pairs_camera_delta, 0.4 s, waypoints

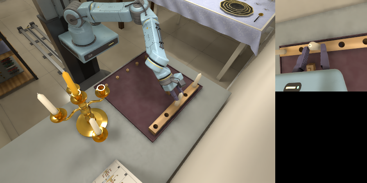R 181 27 690, 52 80 31, -67 60 -44, 33. Camera 684, 2 -58 -82

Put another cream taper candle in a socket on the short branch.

position x=+9 y=+7 z=+5 rotation rx=-0.5 ry=+0.1 rz=-0.1 grip=-33
